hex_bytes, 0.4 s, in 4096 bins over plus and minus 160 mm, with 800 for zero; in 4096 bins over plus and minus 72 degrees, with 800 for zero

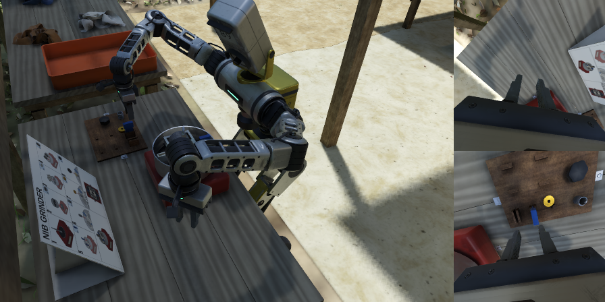R -354 857 1136, 1 100 0, -45 1 89, 36. L -73 709 525, 0 100 0, -92 0 40, 30. Base. Camera 990, 2 68 74, 100 -3 0

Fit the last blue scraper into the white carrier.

8708BE8CE800800800AC0800800800800800800B97800800800
